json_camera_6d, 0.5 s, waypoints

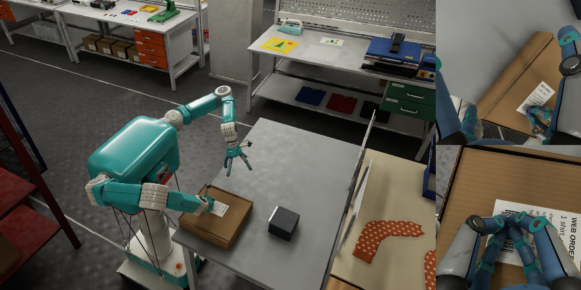R -40 290 1569, 23 12 97, 52 82 -23, 3, tips 0 -9 123, 9 0 124, 0 8 123, -7 0 124. L 102 116 1612, 23 90 38, 82 3 -57, 126, tips 0 73 123, 96 0 108, 0 -73 123, -95 0 109. Base. Camera 2131, -3 -75 -66
{"right": {"position": [-0.040, 0.290, 1.569], "rotation": [0.823, -0.555, -0.122, 0.521, 0.822, -0.229], "gripper": 0.003, "thumb": [0.000, -0.009, 0.123], "index": [0.009, 0.000, 0.124], "middle": [0.000, 0.008, 0.123], "ring": [-0.007, 0.000, 0.124]}, "left": {"position": [0.102, 0.116, 1.612], "rotation": [0.519, -0.441, 0.732, 0.824, 0.029, -0.566], "gripper": 0.126, "thumb": [0.000, 0.073, 0.123], "index": [0.096, 0.000, 0.108], "middle": [0.000, -0.073, 0.123], "ring": [-0.095, 0.000, 0.109]}, "base": [0.000, 0.000, 0.000]}

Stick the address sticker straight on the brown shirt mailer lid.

{"right": {"position": [-0.012, 0.304, 1.559], "rotation": [0.823, -0.554, -0.122, 0.518, 0.822, -0.236], "gripper": 0.009, "thumb": [0.000, -0.008, 0.123], "index": [0.009, 0.000, 0.124], "middle": [0.000, 0.014, 0.126], "ring": [-0.012, 0.000, 0.126]}, "left": {"position": [0.103, 0.116, 1.612], "rotation": [0.518, -0.441, 0.733, 0.824, 0.030, -0.565], "gripper": 0.126, "thumb": [0.000, 0.073, 0.123], "index": [0.096, 0.000, 0.108], "middle": [0.000, -0.072, 0.123], "ring": [-0.097, 0.000, 0.108]}, "base": [0.000, 0.000, 0.000]}
